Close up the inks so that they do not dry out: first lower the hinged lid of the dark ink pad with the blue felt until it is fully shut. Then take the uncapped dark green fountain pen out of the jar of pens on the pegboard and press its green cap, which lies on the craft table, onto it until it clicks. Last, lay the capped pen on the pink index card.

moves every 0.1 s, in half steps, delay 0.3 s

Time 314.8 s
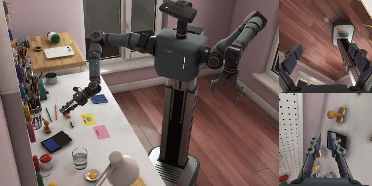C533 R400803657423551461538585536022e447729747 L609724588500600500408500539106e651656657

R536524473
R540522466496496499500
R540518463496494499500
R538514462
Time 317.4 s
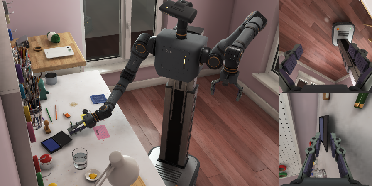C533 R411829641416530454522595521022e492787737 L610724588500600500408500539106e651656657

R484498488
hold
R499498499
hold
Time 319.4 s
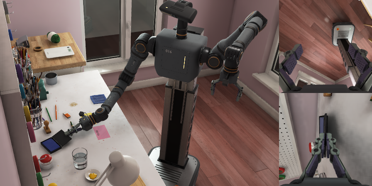C533 R406828637417533455525594524002e488786733 L610724588500600500408500539106e651656657

R490470488536498462500
R487472485536498462500
R485472483536500462500
R483474484536500462500
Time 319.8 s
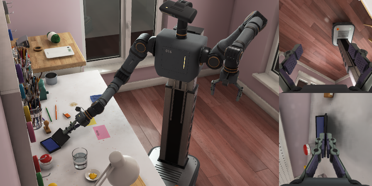C533 R404823635427559465545579542002e479783729 L610724588500600500408500539106e651656657

R483476484536500462500
R481480482536500462500
R480482481536500462500
R478484479536500462500
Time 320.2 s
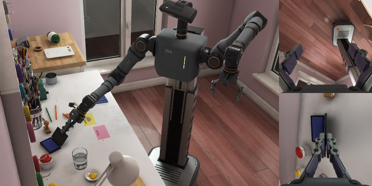C533 R401819633443579479559558556002e471779717 L610724588500600500408500539106e651656657

R477486478534500464500
R477490478534500464500
R478492479532500466500
R485496486525500474500
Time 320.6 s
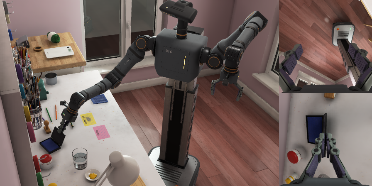C533 R398816629461592497569532565002e467771697 L610724588500600500408500539106e651656657

hold
R499502499
hold
hold
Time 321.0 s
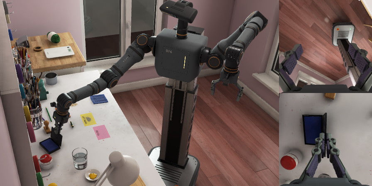C533 R395814626476597511572510568002e464756679 L610724588500600500408500539106e651656657

hold
R502504504500500500524
hold
hold
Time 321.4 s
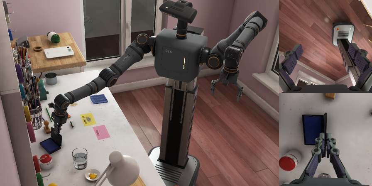C533 R395814626477597511572509569002e464755678 L610724588500600500408500539106e651656657

hold
hold
hold
R495490506494500503500
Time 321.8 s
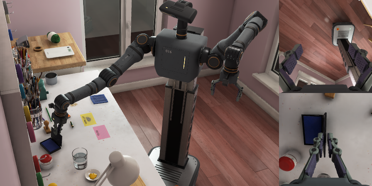C533 R395815626477597512572509569022e464756678 L610724588500600500408500539106e651656657

R482472513485500510500
R470460521474500519500
R462462522467498524500
R467478521467498524500
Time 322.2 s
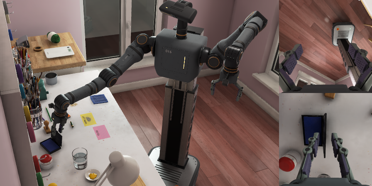C533 R394815626476597511572510569030e464757681 L610724588500600500408500539106e652656658

R479494513471496519500
R490504505476498513500
R493504496479496508500
R486504489483496503500
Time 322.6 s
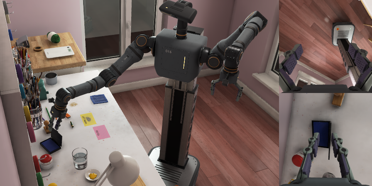C533 R389810629465593494569530565030e461765696 L610724588500600500408500539106e652656657

R478504482484496502500
R472508480484496502500
R472516477478494506500
R472524480472492509500
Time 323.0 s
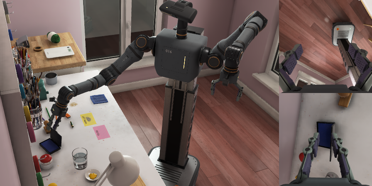C533 R387810628460590483566541563030e461767700 L610724588500600500408500539106e651656657

R478530485472492512500
R483532489472492512500
R487532491474494514500
R487534491478494512500
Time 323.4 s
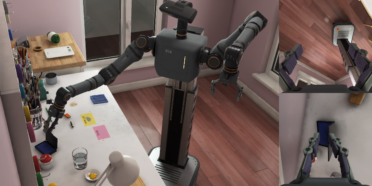C533 R382813624459586471563550559028e460767703 L610724588500600500408500539106e651656657

R486538489
R486538489493498504497
R490534493
hold
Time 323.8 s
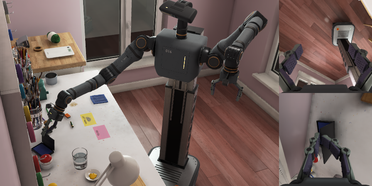C533 R380817622454578457557563554026e461769706 L610724588500600500408500539106e651656657

hold
hold
hold
hold
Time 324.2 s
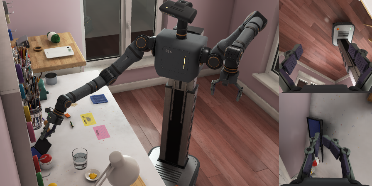C533 R378823621454577456556564553026e462769703 L609724587500600500408500539106e651656657

hold
hold
R500502497493502510500
R498506496487504523500
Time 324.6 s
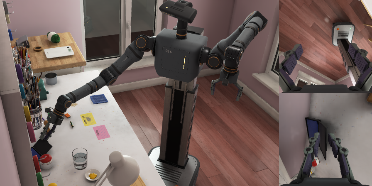C533 R378822621454577456556564553029e462769703 L610724588500600500408500539106e651656657

R498510496481506532500
R498512496478508535500
R498512493478508535500
R501512493480506533500
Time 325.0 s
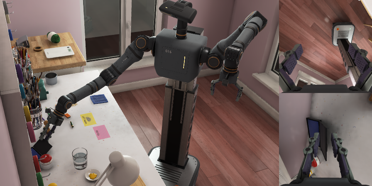C533 R377824621446570453550572548029e464771706 L610724588500600500408500539106e651656657

R503508494485504525500
R503502497
hold
hold
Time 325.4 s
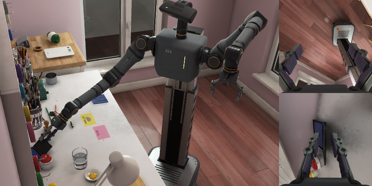C533 R377826619433553448538584538029e468776707 L610724588500600500408500539106e651656657

hold
hold
hold
R501498501500500500471
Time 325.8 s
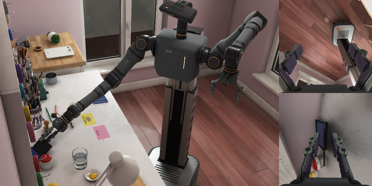C533 R377826619432551448536586537029e469776707 L610724588500600500408500539106e651656657

hold
hold
hold
hold
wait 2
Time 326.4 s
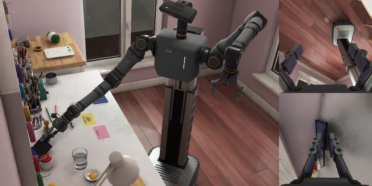C533 R377826619432551448536586537003e469776707 L610724588500600500408500539106e651656657

hold
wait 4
R503494503
hold
hold
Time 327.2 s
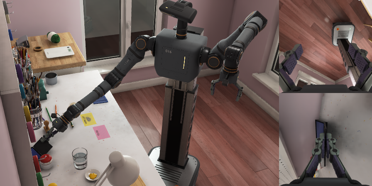C533 R377826619432551448536586537001e469776707 L610724588500600500408500539106e651656657

hold
hold
R515494514504500496500
R529492527508500491500
R548490545511502488500
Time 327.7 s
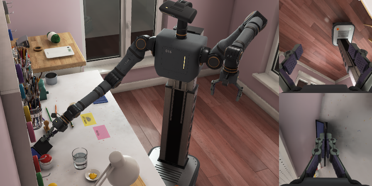C533 R377826619432551448536586537001e469776708 L610724588500600500408500539106e651656657

R558488558515502487500
R564484563521502481500
R566480564527502474500
R566478562532500466500
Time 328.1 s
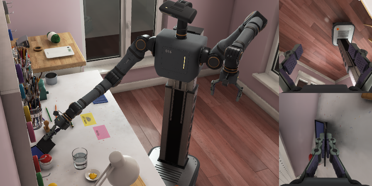C533 R384824626435559452542581542001e469778716 L610724588500600500408500539106e651656657

R565478559533500465500
R561478558534500464500
R558480555536502465500
R551482551536502465500
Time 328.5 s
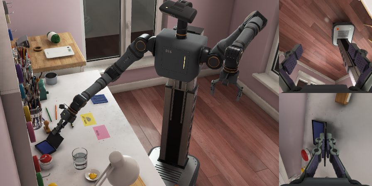C533 R394821636446576464555564553001e466774727 L610724588500600500408500539106e651656657

R547484544534502464500
R535484536534502464500
R528486529534502464500
R516488518534502464500
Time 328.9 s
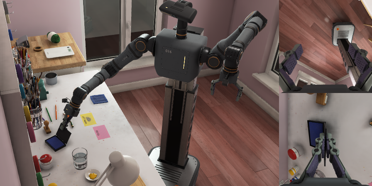C533 R403819643462590480566542563002e462770728 L610724588500600500408500539106e651656657

R509490508534500464500
R499492499534500464500
R491494489534500464500
R485498483534500466500
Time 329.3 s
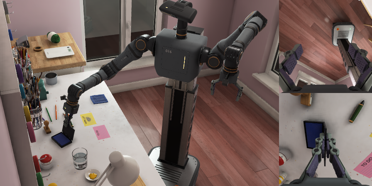C533 R405817646479598496572518567002e460770717 L610724588500600500408500539106e651656657

R485500481533500468500
R493500487523498478500
hold
hold
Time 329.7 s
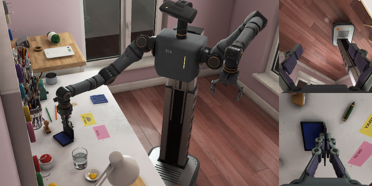C533 R402816644499599515573490568002e460762693 L610724588500600500408500539106e651656657

R502500504500500500500
hold
hold
hold
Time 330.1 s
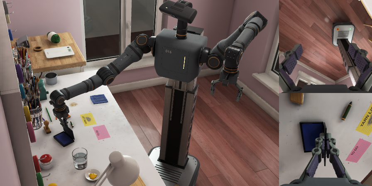C533 R402817643504598521571482568002e460757686 L610724588500600500408500539106e652656658

R501500501500500500524
hold
hold
hold
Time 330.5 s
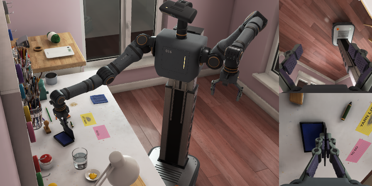C533 R402817643504598521571482568002e460757686 L610724588500600500408500539106e651656657

hold
L503498503
hold
hold
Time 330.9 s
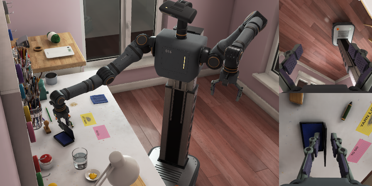C533 R402817643504598521571482568030e460757686 L609724588500600500408500539106e651656657

R497486500493500504500
R493462496483500512500
R488452492474500522500
R486458489467500526500
R488476492464500529500
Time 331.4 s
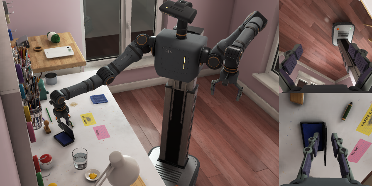C533 R401814642501599516572488568030e459758689 L610724588500600500408500539106e651656657

R493494496463500528500
R497502497465498525500
R497504494470498521500
R490504488475498515500
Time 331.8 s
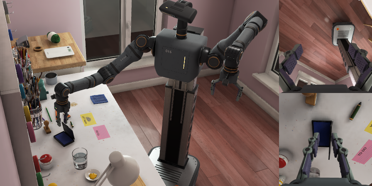C533 R399810641484599497572514568030e458765703 L610724588500600500408500539106e651656657

R478506479479498511500
R468508470482498510500
R456508462482498510500
R452510455482498510500
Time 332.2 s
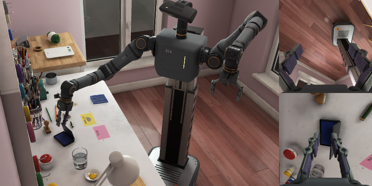C533 R398811639476596484569528566030e458767714 L610724588500600500408500539106e651656657

R446512452481498512500
R445518448479498516500
R445520448478498520500
R446522449478500523500
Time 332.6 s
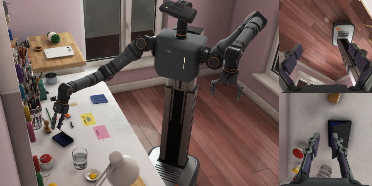C533 R389813631471592473567539563030e458766709 L610724588500600500408500539106e651656657

R450524453478500523500
R458526460478500523500
R466524468479500522500
R477520478484500517500
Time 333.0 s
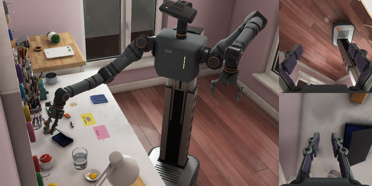C533 R380818623461584463561554558030e460766703 L610724588500600500408500539106e651656657

hold
hold
hold
hold
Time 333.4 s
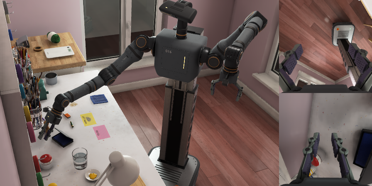C533 R376821619455578456556563553030e461767700 L610724588500600500408500539106e652656657

hold
R519462518499492501470
R539430534499484501500
R565422559501484501500
R586442572500488500500
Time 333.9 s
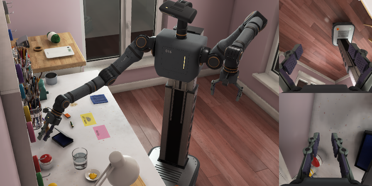C533 R376820619454577455555564553030e461767701 L610724588500600500408500539106e651656657

R594476578
R590502574
R574526556
R552544538
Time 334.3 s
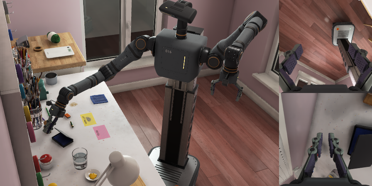C533 R387810630456576452551565557000e458767724 L610724588500600500408500539106e651656657

R529548519
R510546507
R496538496
R488534489
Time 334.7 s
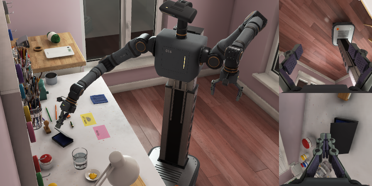C533 R397816637457576452551565557000e459764736 L610724588500600500408500539106e651656657

R485532483
R485532481
R487534482
R490536488
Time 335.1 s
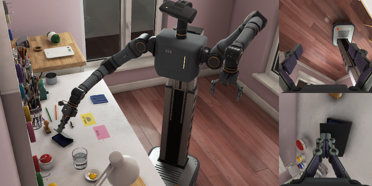C533 R396822635457576452551564557000e462769732 L610724588500600500408500539106e651656657

R494538492
R497538497
R501530501
hold
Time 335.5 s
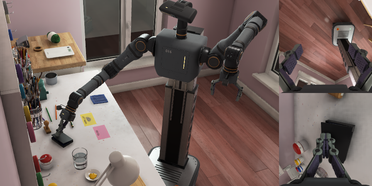C533 R393828633457576451551565557000e464773726 L610724588500600500408500539106e651656657

R502524504503500497500
hold
hold
hold
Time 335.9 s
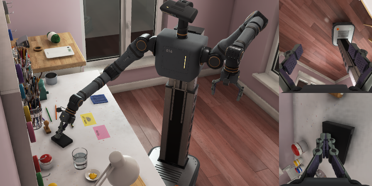C533 R393829632456575451549566556000e465774725 L611724588500600500408500539106e651656657

R503494511
R512470519
R541466536503504497500
R571470545501508499500
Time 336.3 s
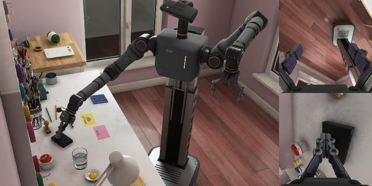C533 R393829632456575451550566557000e465774725 L610724588500600500408500539106e651656657

R592494554
R589512551
R565530539
R537542521
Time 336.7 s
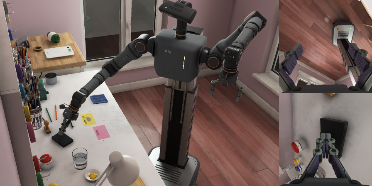C533 R403825639455576454552564556000e464770737 L609724588500600500408500539106e651656657

R509538503
R490524488
R474508475
R466500466
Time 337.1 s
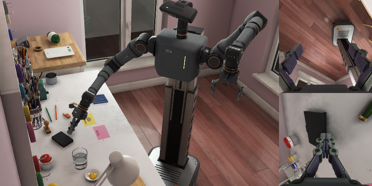C533 R409832642455577454553564556000e467771742 L610724588500600500408500539106e651656657

R459498456
R455498452
R456498453
R462496459
